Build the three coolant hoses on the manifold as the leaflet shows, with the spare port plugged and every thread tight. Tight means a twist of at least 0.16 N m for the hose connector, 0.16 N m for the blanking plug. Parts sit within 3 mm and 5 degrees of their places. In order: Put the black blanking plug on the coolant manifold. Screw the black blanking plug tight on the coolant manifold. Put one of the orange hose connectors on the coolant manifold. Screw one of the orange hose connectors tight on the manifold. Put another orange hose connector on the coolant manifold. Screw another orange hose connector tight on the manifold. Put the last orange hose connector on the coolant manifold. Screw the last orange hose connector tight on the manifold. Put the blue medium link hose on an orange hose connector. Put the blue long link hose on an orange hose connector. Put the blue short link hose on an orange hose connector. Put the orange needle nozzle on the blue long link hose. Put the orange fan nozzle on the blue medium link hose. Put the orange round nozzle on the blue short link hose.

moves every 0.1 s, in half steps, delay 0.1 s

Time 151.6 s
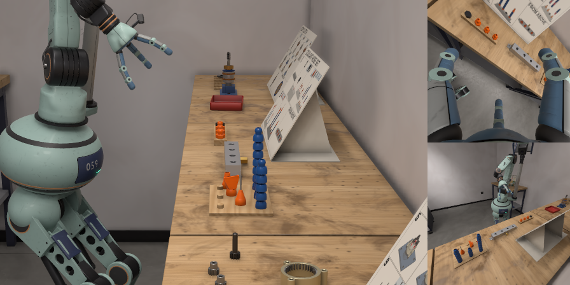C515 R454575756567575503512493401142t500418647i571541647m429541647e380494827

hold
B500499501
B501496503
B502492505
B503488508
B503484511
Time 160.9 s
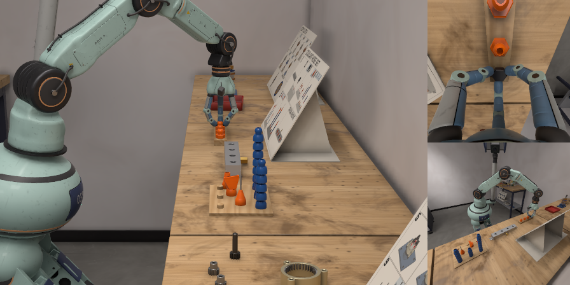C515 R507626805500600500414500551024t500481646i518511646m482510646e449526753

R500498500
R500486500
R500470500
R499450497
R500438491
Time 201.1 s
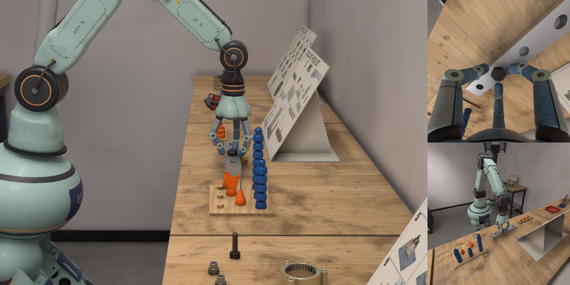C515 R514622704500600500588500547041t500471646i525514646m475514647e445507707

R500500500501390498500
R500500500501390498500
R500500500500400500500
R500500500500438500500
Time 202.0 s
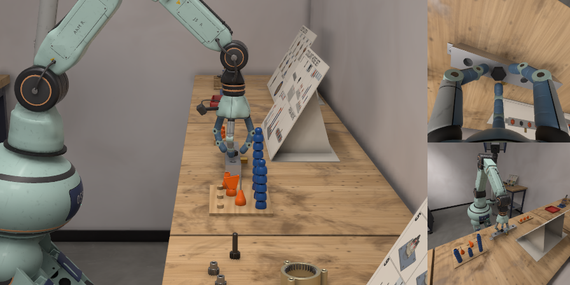C515 R514622704500600500517500598041t500471646i525514646m475514647e445507707

hold
R500502500
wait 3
Rt500504500i496498500m504498500
hold
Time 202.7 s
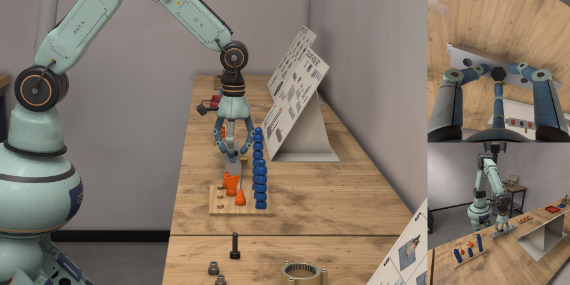C515 R514622704500600500517500598040t500472646i524514646m476514647e445507707

R498500499500502500500t500504500i496498500m504498500
Rt500504500i496498500m504497500
Rt500504500i496498500m504497500
Rt500504500i496498500m504497500
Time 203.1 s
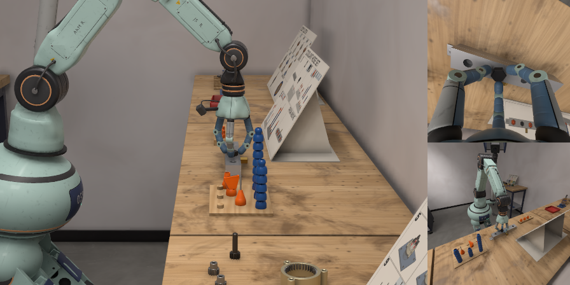C515 R514622704500600500518500598029t500478646i519511646m480511647e445507707

R500500500500502500500t500504500i496498500m501500500
R500500500500504500500t500504498i495497497m507496497
R500500500500520500500t500512494i484491491m517490490
R500500500500544500500t500515492i480489488m522487487
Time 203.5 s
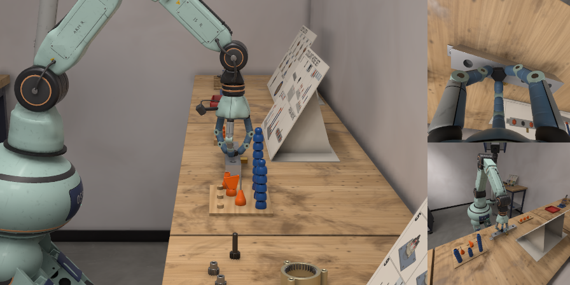C515 R514622704500600500525500597025t500479646i518510646m482511647e445507707

R500500500500576500500i481490489m520488488
R500498500499602502500m518487489
R500498500499612502500t500514494i479492489m518486489
R500498500497614501500t500516492i476492487m520483486
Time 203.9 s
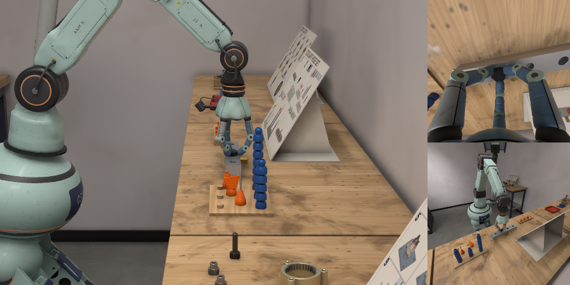C515 R514622704500600500582500558023t500481645i518507645m485512646e445507707

R498498499498614499500t500518491i474491485m522482484
R500498500500616500500t500519490i472490483m523481483
R500498500500616500500
R500498500499614502500i473491484m523481483
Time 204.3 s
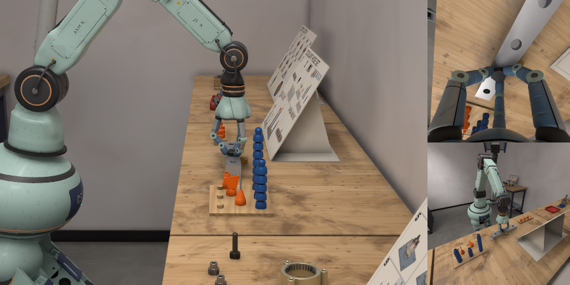C515 R514622704500600500596500474022t500481645i517507645m484511646e445507707

R500498500499614502500
R498498499498614499500
R497498501498614499500
R499498502499616502500
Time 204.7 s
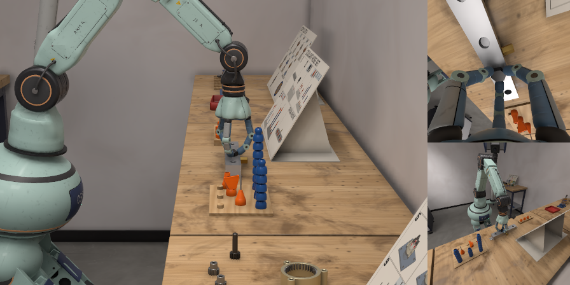C515 R514622704500600500543500410022t500481645i517508645m484511646e445507707

R500498500499616502500i472491483m523480482
R500498500500614500500
R499498502498614499500
R499498502497616501500
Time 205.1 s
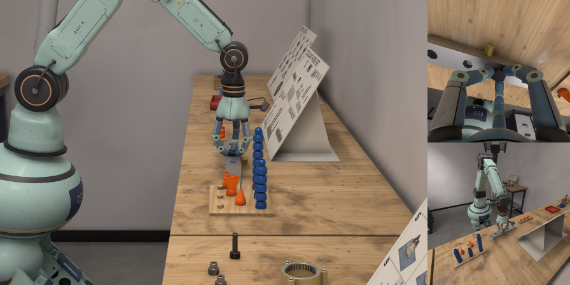C515 R514622703500600500458500409021t500482645i517508645m485511646e445507707

R500498500499616502500t500516492i474494486m519481485
R500498500500606500500t500518490i471495483m520477483
R500498500500568500500t500518491i470498484m518475484
Rm517473483
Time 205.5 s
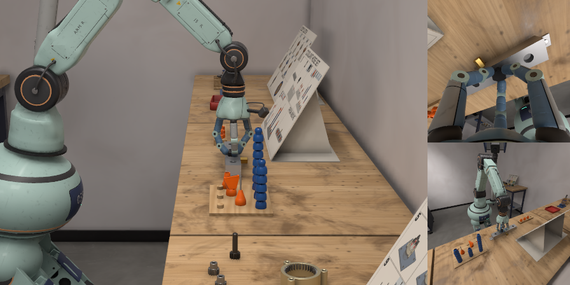C515 R514623704500600501409500459020t500482645i518503645m489514645e445507707

R498496499500506500500i469501484m515472483
Rt501518491i468502484m515470483
Rt501514493i475499488m514478487
Rt500505498i492499497m505493497
Rt500499500i501501500m499501500
Rt500497500i502502500m497501500
Rt500496500i503504500m495502500
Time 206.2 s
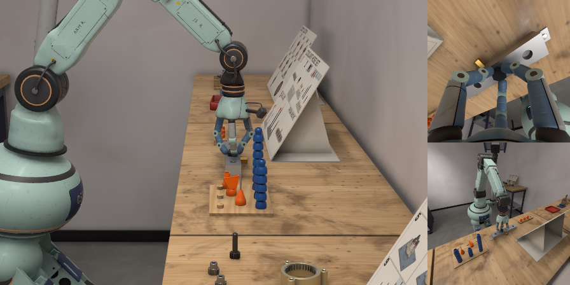C515 R514622704500600501408500461024t500480646i521503645m489516645e445507707

Rt500492500i505507500m489502500
Rt500492500i504508501m490500501
Rt500495501i502507501m492499501
Rt500499501i501505501m496498501
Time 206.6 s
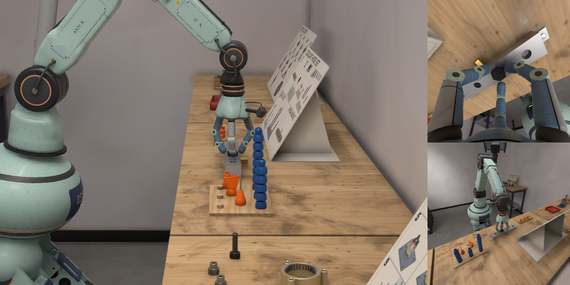C515 R514622704500600501408500462038t500472646i524510645m479516646e445507707

Ri500503501
hold
hold
R500498500
R500486500
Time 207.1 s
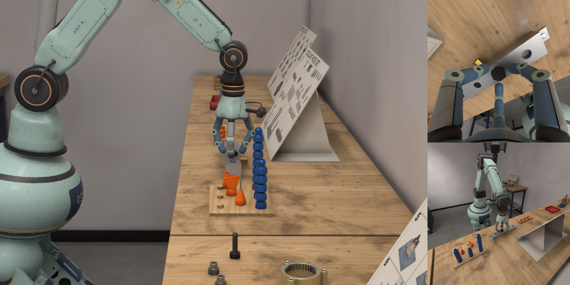C515 R514622704500600501408500462041t500472647i525514647m476515646e445507707

R501472503500498500500m499500500
R500460513500488500500
R497456530500472500500
R493468561500440500500
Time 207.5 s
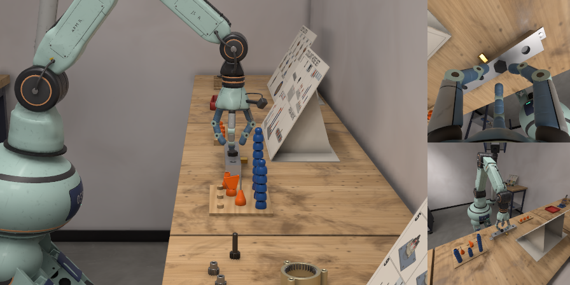C515 R513614707500600500412500452041t500472647i525514647m475515646e441504708

R490486589500412500500
R488500603500398500500
R487506605502396501500
R488508603502398501500
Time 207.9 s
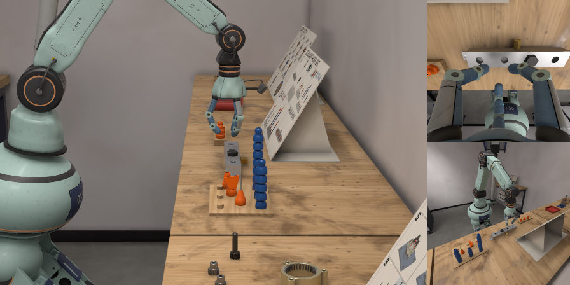C515 R511613728500600499467499406041t500472647i525514647m475515646e439503715

R488508603503398499500
R488510603503396499500
R488510603502398501500
R489508599502404501500
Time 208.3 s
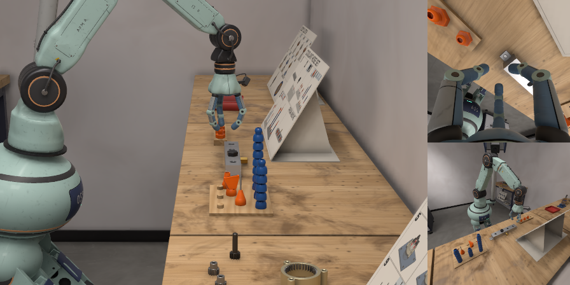C515 R508615751500600499543499410041t500472647i525514647m475515646e441505724

R489506590502410501500
R491506569502428501500
R494504548502452501500
R498502526503476499500
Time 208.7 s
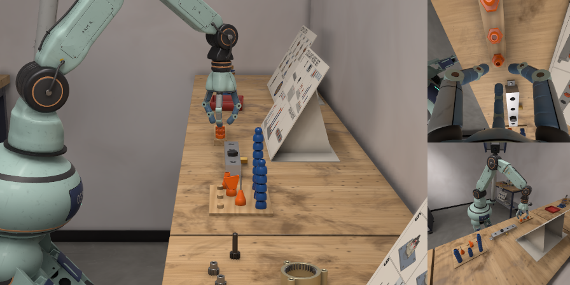C515 R506616767500600499584500446041t500472647i525514647m475515646e442508731

hold
R499500497502500501500
hold
R500500500
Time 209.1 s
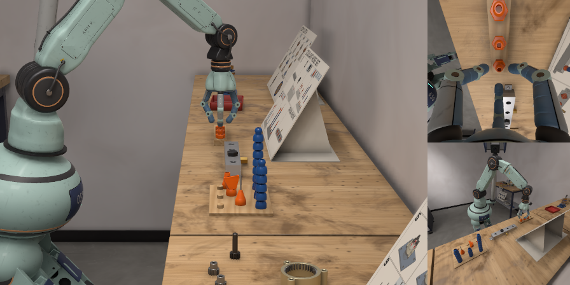C515 R506616768500600500586500448041t500472647i525514647m475515646e442508731

R500504500500500500500
R500522500t500505499i493496498m506496498
R501540498500498500500t500502500i498499500m502499500
R503546499t500507498i492495497m508495497
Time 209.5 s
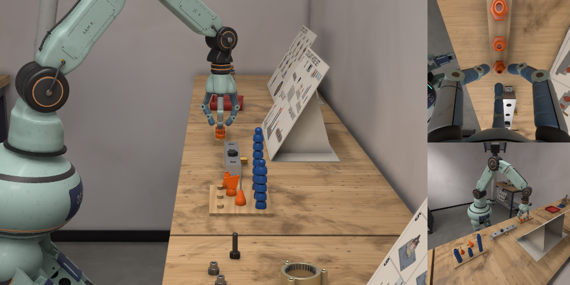C515 R506621768500600500586500449034t500475646i521512646m478513646e444510732

R503538499t500499501i502501501m499500501
R500522500m498501501
hold
hold
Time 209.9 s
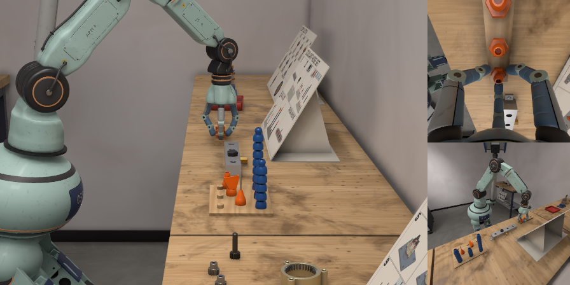C515 R507626768500600500586500449035t500474647i522513646m478513646e446512733

hold
Rt500506499i496498500m504498500
hold
Rt500506500i496498500m504498500
Rt500504500i496498500m504498500
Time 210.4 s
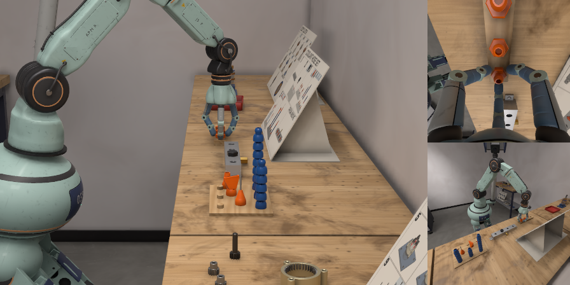C515 R506626768500600500586500449029t500479646i520511647m480512647e446512733

Rt500501500i498499500m501499500
Rt500506497i491495496m509495496
Rt500513493i483490490m517490490
Rt500517491i478487487m522487487
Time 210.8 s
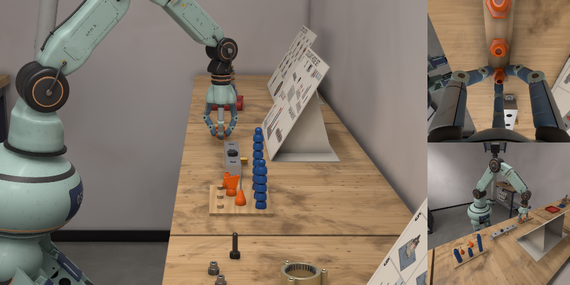C515 R507626768500600500586500449025t500481646i518510646m481511646e446512733

Rt500515492i479488488m521488488
hold
Rt500514493i479489488
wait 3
R500492500
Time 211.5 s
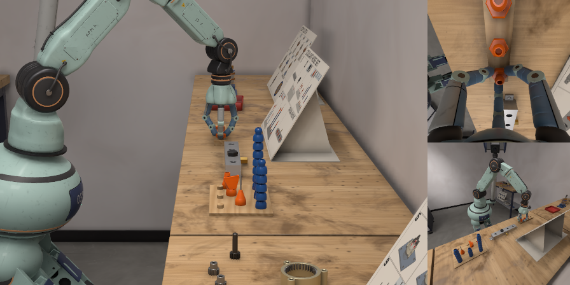C515 R506626768500600500586500449024t500482645i518510646m482510646e446512733

R502478501
R503470495500484500500
R504468482500456500500
R507472472500428500500
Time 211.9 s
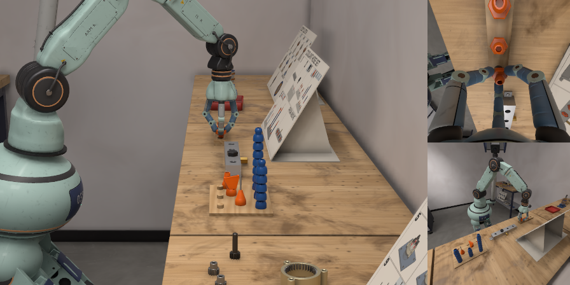C515 R507621767500600500591500458024t500482645i518510646m482510646e444509731

R509480464500406500500
R509486460502394501500
R509490460502390501500i479490488m521489488
R509492458500390500500
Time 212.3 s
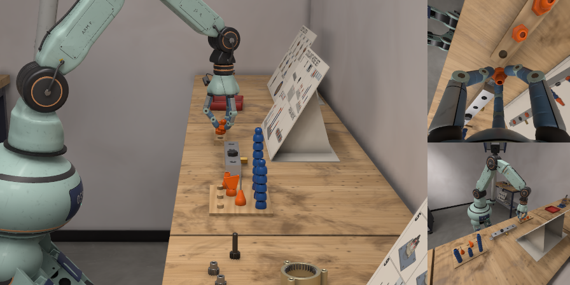C515 R509617759500600501596500528024t500482645i518510646m482510646e443507727

R510492461500390500500
R510492461500390500500
R509492460500390500500
R509492460500392500500
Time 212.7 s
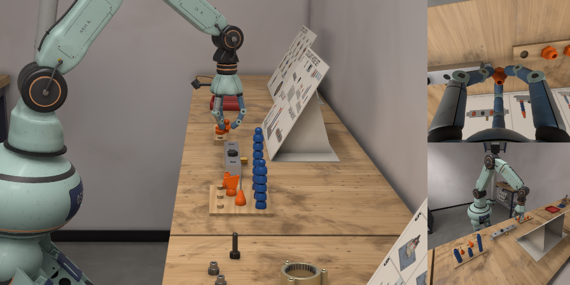C515 R511615750500600500543500590024t500482645i518510646m482510646e442506723

R509492460500392500500
R509492460500390500500
R509492458503390499500
R510492461503394499500
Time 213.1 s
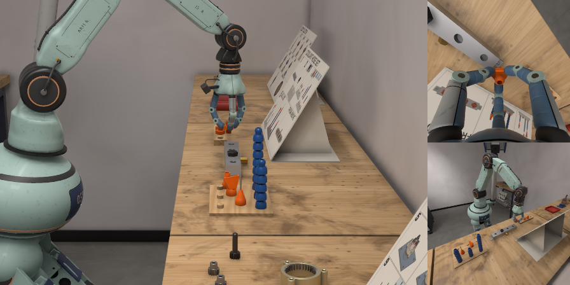C515 R513613741500600500462500593024t500482645i518510646m482510646e442505719

R509492462500398500500
R507494472498424499500
R503498488498466499500
hold
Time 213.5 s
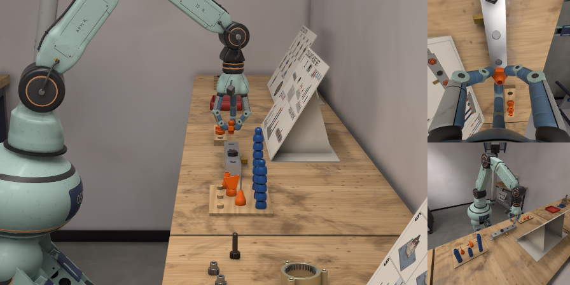C515 R514612734500600500415500552024t500482645i518510646m482510646e442505717

Ri478491488m522490488
R500500500500500500500
hold
hold
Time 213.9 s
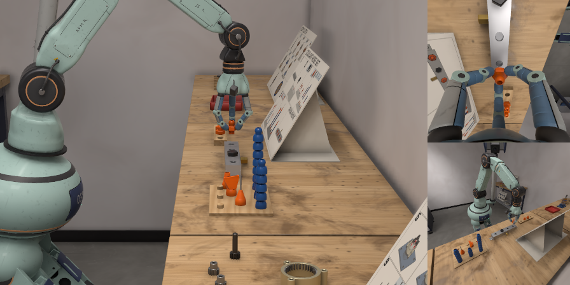C515 R514612734500600500414500551024t500482645i517510646m482511646e442505717

R500512500
R498524499500498500500
R499530497
R501526498
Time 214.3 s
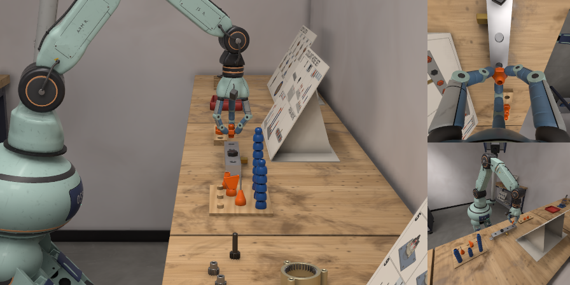C515 R514616733500600500413500550024t500482645i517510646m482511646e443506718

R500522500
R500518500
R500516500
R500514500500502500500
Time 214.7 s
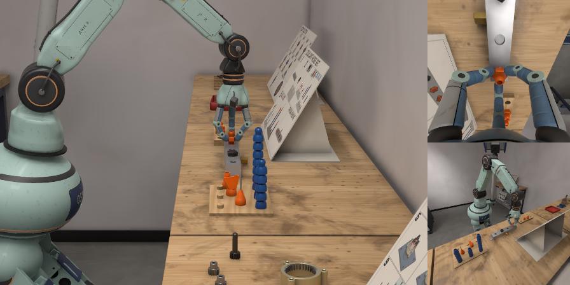C515 R514621733500600500413500550024t500482645i517510646m482511646e445508718

R500508500500522500500
R498502499500546500500
R498502499500576500500
R498502499500602500500
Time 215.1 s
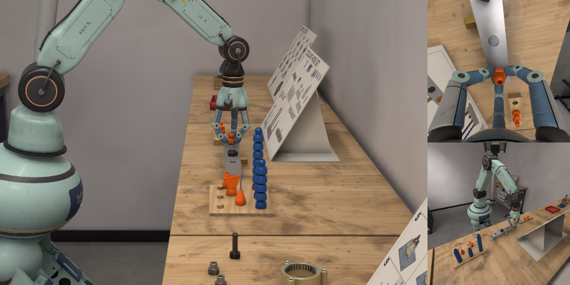C515 R514621733500600500435500576024t500482645i518510646m482511646e445508718

R498502499499612502500t500513494
R497502501499612502500
R497502501497612501500
R497502501497614501500
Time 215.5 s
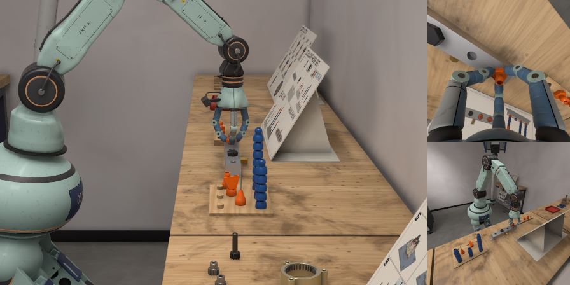C515 R514621733500600500513500599024t500482645i518510646m482511646e445508718

R499502502500614500500
R499502502500614500500
R499502502499614502500
R499502502499612502500
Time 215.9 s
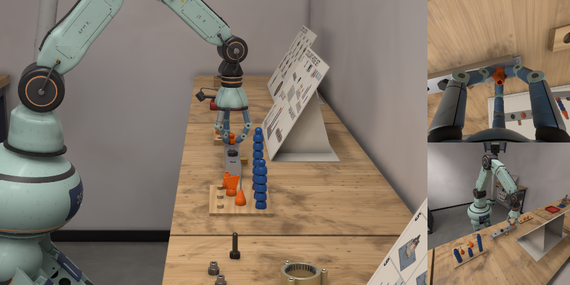C515 R513621733500600500584500555024t500482645i518510646m482511646e445508718

R501502503499612502500
R501502503500614500500
R501502503500614500500i477492488
R501502503499614502500
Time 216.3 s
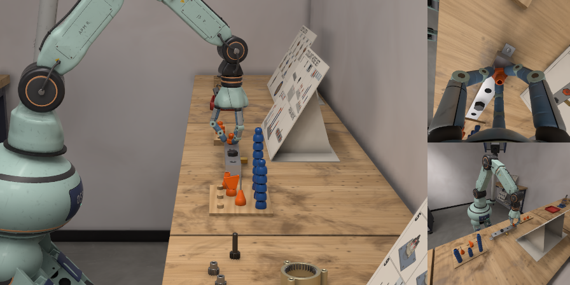C515 R513621734500600501596500473024t500482645i518510646m482511646e445507718

R502502501499614502500
R502502501500612500500
R502502501498612499500
R502502501499614502500
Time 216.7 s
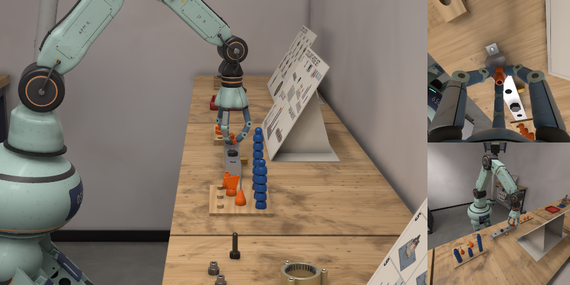C515 R514621734501600500543500410024t500482645i518510646m482511646e445508718

R502502501499614502500i477493488m521489488
R503502499499612502500
R503502499500612500500
R501502498498614499500
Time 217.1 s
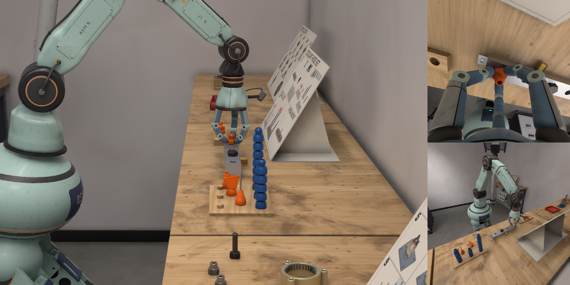C515 R514622734500600501461501408024t500482645i518510646m482511646e446508718

R501502498497614501500
R501502498499606502500
R501502498500566500500
R500502500500524500500
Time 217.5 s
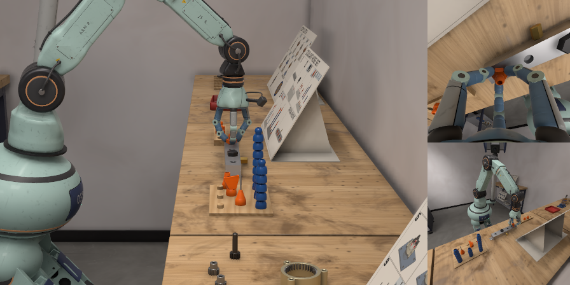C515 R515622734500600500410500456024t500482645i518510646m482511646e446508718

hold
hold
R498500499t500506498i488496495m511494495
R496498498t500499500i499500500m501500500
Rt500498500i502501500m498501500
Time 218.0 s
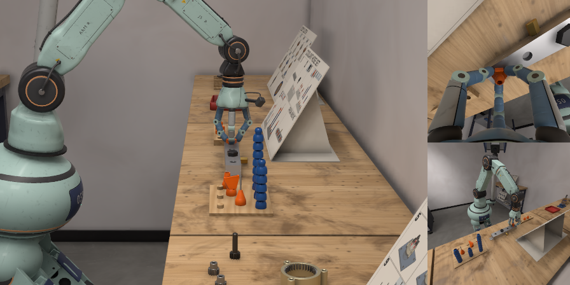C515 R514621734500600500409500458025t500481646i518510646m481511646e445508718

R498500499500496500500t500497500i503502500m497502500
R498500499500478500500t500494500i505504500m495503500
R500500500500454500500t500493500i505504500m495503500
R500500500502426501500t500494500m497502500
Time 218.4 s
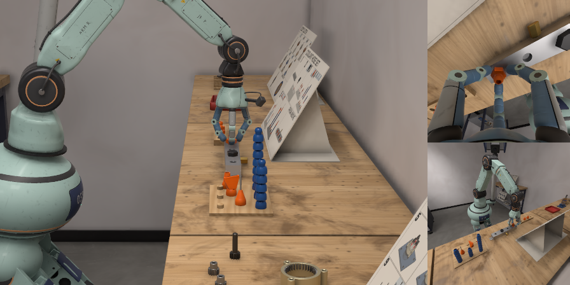C515 R514621734500600500418500442037t500474646i523513646m477513646e445508718

R500500500502402501500
R500500500501390498500t500499500
R499500502501388498500
R500500500502390501500
